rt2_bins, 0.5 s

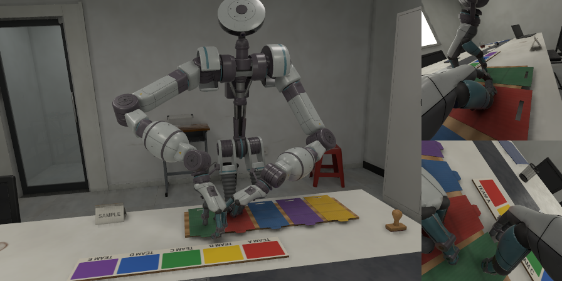R 609 -300 29, -13 -17 -98, 89 41 -19, 59, tips 21 19 153, 29 99 155, 6 97 154. L 496 -194 -8, -13 -42 -90, -58 77 -27, 0, tips 44 -96 117, 41 -140 148, 7 -50 81. Base. Camera 1549 -427 564, -97 15 -21, 16 99 -6

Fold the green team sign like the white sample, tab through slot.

0 129 130 144 109 170 126 130 128 128 128 129 128 128 128 128 128 128 127 128 128 128 128 255 128 128 128 126 132 129 128 128 128 128 128 128
